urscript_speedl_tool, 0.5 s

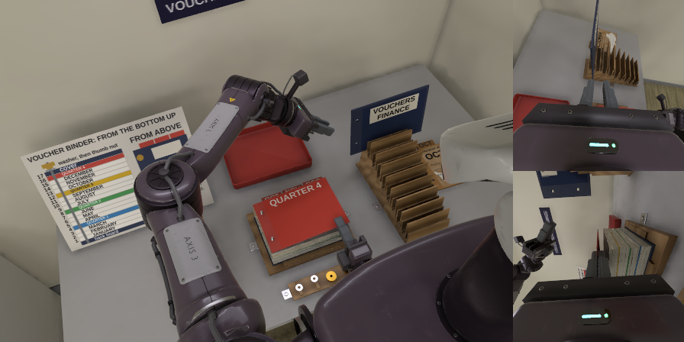R 126 934 484, -33 1 94, 6 100 1, 1. L 101 772 658, 74 65 16, 34 -15 -93, 16. Base. Camera 1034, -7 82 57, 100 9 0

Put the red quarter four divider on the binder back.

speedl(in_tool([0.002, 0.000, 0.000, 0.00, 0.00, 0.00]), a=5) # right
rq_move(254) # right
speedl(in_tool([0.079, -0.037, 0.047, -0.05, 0.17, -0.03]), a=5) # left
rq_move(217) # left
set_base([0.000, 0.000, 0.000])
